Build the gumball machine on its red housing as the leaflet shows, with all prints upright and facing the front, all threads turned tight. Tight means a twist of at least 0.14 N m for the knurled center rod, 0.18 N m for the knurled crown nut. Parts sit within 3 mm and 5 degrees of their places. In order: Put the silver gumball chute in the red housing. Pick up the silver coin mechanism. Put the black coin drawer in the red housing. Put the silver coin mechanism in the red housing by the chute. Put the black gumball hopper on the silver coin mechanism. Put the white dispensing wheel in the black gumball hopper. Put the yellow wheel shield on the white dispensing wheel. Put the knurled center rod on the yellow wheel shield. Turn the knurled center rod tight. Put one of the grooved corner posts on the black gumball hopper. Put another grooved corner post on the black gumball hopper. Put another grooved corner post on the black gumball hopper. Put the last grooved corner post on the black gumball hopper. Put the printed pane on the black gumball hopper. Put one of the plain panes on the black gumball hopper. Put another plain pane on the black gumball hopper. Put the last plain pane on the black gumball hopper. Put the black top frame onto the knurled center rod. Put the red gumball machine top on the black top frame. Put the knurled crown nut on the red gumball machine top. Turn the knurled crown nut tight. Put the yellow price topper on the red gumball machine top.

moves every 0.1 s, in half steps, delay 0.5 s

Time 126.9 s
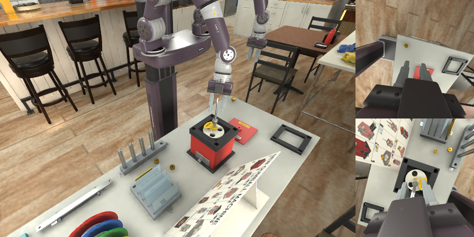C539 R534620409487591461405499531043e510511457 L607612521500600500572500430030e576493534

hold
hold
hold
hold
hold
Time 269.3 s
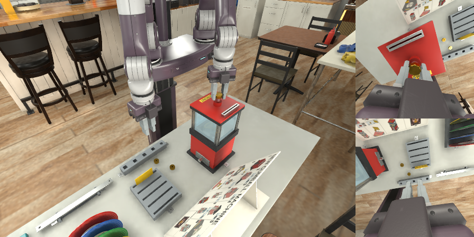C539 R468608370500600500424500435017e467490405 L536603411500600499400500497030e534494459

L501500504499618496500
L501498504499618498500
L501498504497618499500
L501498504497618499500
L501498504497620499500
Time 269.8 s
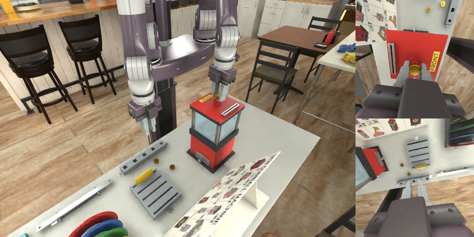C539 R469608370500600500424500435017e467490405 L536603411499600500460500592030e535494458

L501498504497620499500
L501498504500612500500
L501498504500570500500
L501498504500528500500
hold
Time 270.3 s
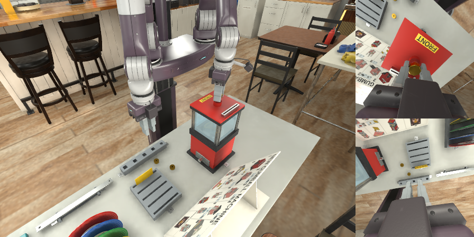C539 R468608370500600500424500435017e467490405 L536603411499600500561500579030e535494458

hold
L501498504500498500510
hold
hold
hold
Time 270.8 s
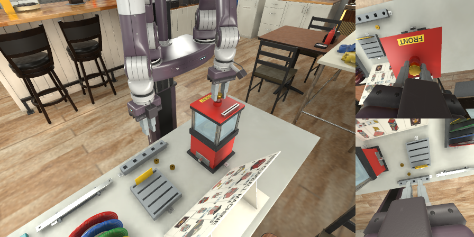C539 R469608370500600500424500435017e467490405 L536603411499600501593500536030e535494458

L499498503498492501500
L499498503498452501500
L501498504500408500500
L502498506500386500500
L501498504500382500500
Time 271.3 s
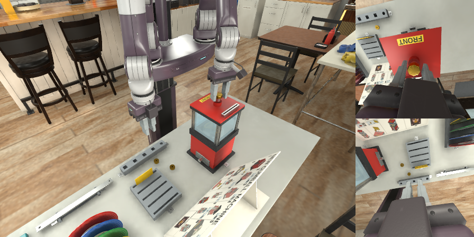C539 R469608370500600500424500435017e467490405 L536603411499600501593500537040e535494458

L500498504501382502500
L500500504501380502500
L501500504500382500500
L500498504500382500500
L500498504500382500500
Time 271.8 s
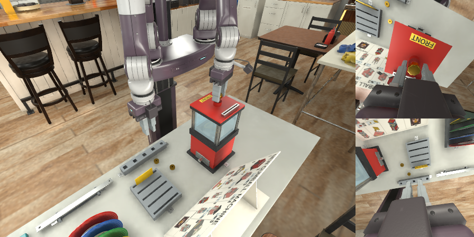C539 R469608370500600500424500435017e467490405 L537603411499600500552501585040e535494458

L500498504500380500500
L499498503500380500500
L499498503499382503500
L499500503499382503500
L500498504500380500500
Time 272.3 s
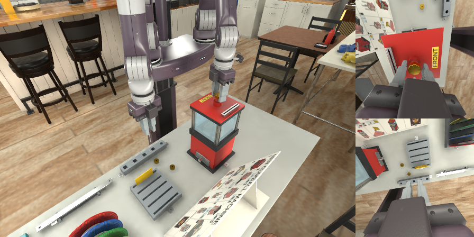C539 R469608370500600500424500435017e467490405 L536603411500600499441501580040e534494459

L499498503500380500500
L499498503498382501500
L499498503499382503500
L499498503501382502500
L499498503501382502500
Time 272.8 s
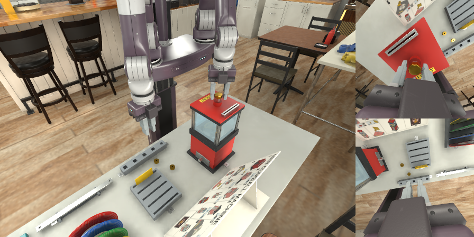C539 R469608370500600500424500435017e467490405 L536603411501600500401501485040e534494459

L499500503500382500500
L501498502500382500500
L501498502498382501500
L501498502498380501500
L501498502500380500500
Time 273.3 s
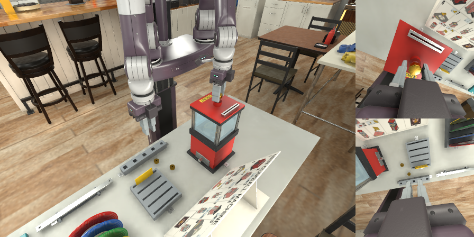C539 R469608370500600500424500435017e467490405 L536603411501600501456501410040e534494458

L501498502500380500500
L501498502498390501460
L501498502498430501500
L501498502500472500500
hold
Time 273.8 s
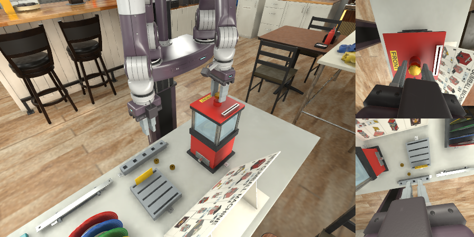C539 R469608370500600500424500435017e467490405 L536603411500600501567501426040e534495458

L501498504500508500500
L500498504500548500500
L500498504500592500500
L500500504499616498500
L500500504500618500500
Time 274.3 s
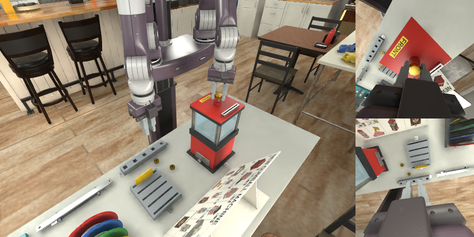C539 R469608370500600500424500435017e466490405 L536603411500600501595501470030e534495458

L500498504500620500500
L500498504499618498500
L500498504499618498500
L500498506500620500500
L500500506500618500500
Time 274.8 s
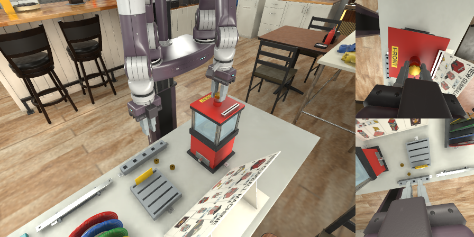C539 R469608370500600500424500435017e467490405 L536603411500600501548501412030e534495458

L500500506500618500500
L500498506500618500500
L500498506499620498500
L500498506499620498500
L502498506500620500500
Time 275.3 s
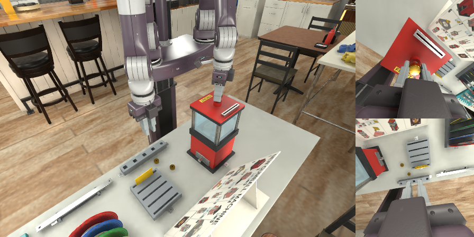C539 R469608370500600500424500435017e467490405 L536603411501600500455501411030e534494458

L502500506502618499500
L502500506499618498500
L502498506499620498500
L502498506499620498500
L502498506499618498500
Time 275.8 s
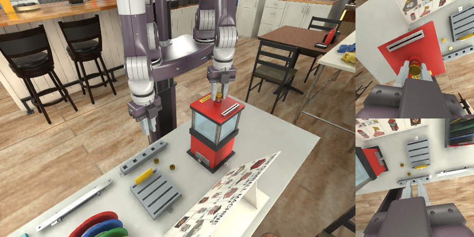C539 R469608370500600500424500435017e466490405 L536603411500600499400500497030e534494459

L504500505499618496500
L503500503499618496500
L503500503499620498500
L503500503497620499500
L501498504497618499500
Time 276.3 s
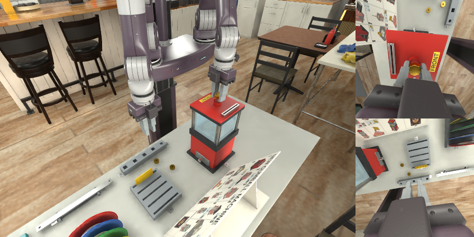C539 R469608370500600500424500435017e467490405 L536603411499600500460500592030e535494459

L501498504499618498500
L501500504500612500500
L501498504500572500500
hold
L501498504500504500500
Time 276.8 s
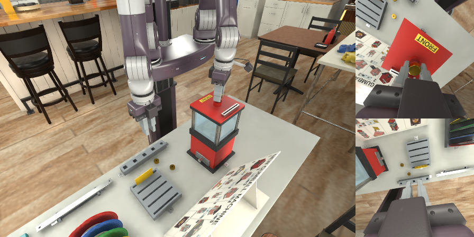C539 R468608370500600500424500435017e467490405 L536603411499600500553500585030e535495458

hold
L501498504500500500511
hold
hold
hold
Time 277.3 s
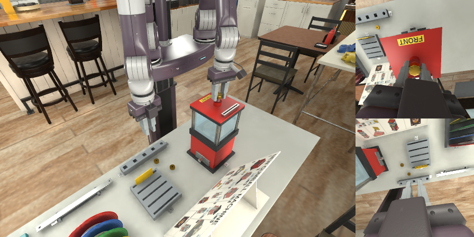C539 R469608370500600500424500435017e467490405 L536603411499600501593501537030e535495458

L501500502498492501500
L501500502498452501500
L501498504500408500500
L501498504500386500500
L500498504500382500500
L500498504500382500500
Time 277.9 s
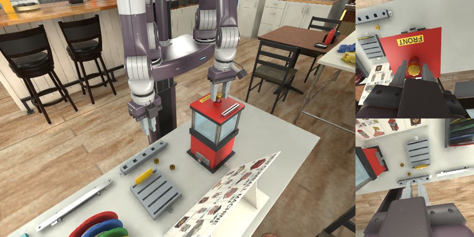C539 R469608370500600500424500435017e467490405 L536603411499600501593501537041e535495458

L500498504500380500500
L500498504500380500500
L500498504501382502500
L500498504499382503500
L500498504498382501500
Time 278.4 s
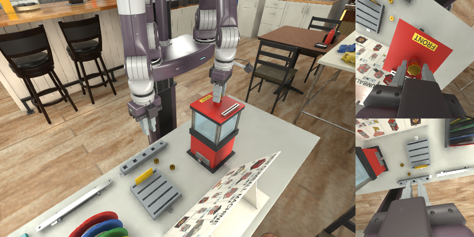C539 R469608370500600500424500435017e467490405 L537603411499600500532501595041e535495459

L500498504500380500500
L499498503501380502500
L499498503501382502500
L499498503500382500500
L499500503500382500500
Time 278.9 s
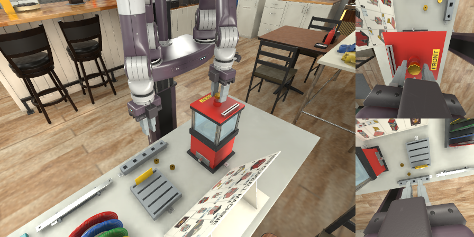C539 R469608370500600500424500435017e467490405 L536603411500600499441500580041e535494459

L499500503500382500500
L499498503499380503500
L499496503498380501500
L501498502498382501500
L501498502500382500500
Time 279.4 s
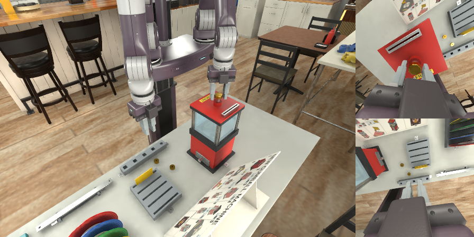C539 R469608370500600500424500435017e467490405 L536603411501600500401501485041e534494459

L501498502501382502500
L501498502498382501500
L501500502498382501500
L499498503500380500500
L501498502500382500500
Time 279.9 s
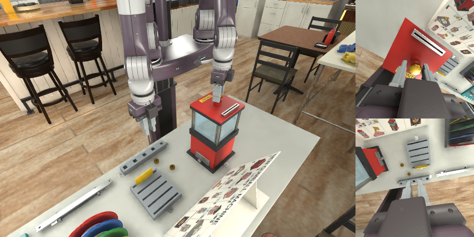C539 R469608370500600500424500435017e467490405 L536603411501600500476501403041e534495459

L501498502498390501460
L501500502498428501500
hold
hold
L501498504500508500500
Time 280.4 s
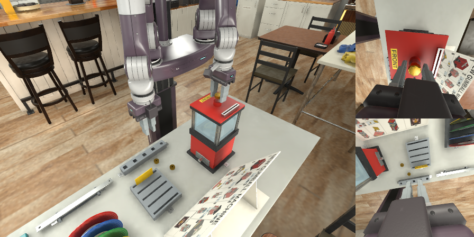C539 R469608370500600500424500435017e467490405 L536603411500600501575501433041e534495458

L500498504500548500500
L500498504500592500500
L500498504500614500500
L500498504500618500500
L500498504500618500500
